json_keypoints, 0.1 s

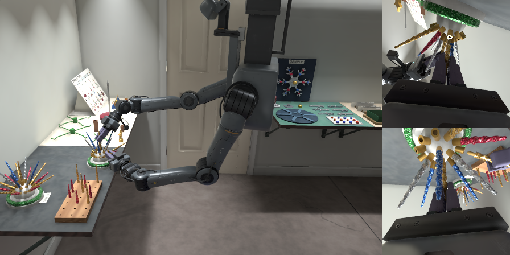R 754 71 905, 41 59 -69, -82 57 0, 9. L 666 131 860, 85 -53 5, 53 84 -10, 10. Base. Camera -51 1368 1594, 22 -90 -39, -97 -25 3
{"right": {"points": [704.6, -0.2, 987.7, 765.9, 62.7, 904.6, 741.9, 79.2, 904.5]}, "left": {"points": [564.7, 194.7, 853.8, 674.3, 143.8, 858.8, 658.1, 118.3, 861.8]}, "base": [0.0, 0.0, 0.000]}

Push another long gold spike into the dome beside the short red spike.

{"right": {"points": [703.6, -0.3, 986.2, 760.3, 65.2, 902.6, 743.8, 76.5, 902.6]}, "left": {"points": [568.8, 190.8, 849.8, 675.7, 135.7, 855.3, 665.1, 118.8, 857.3]}}
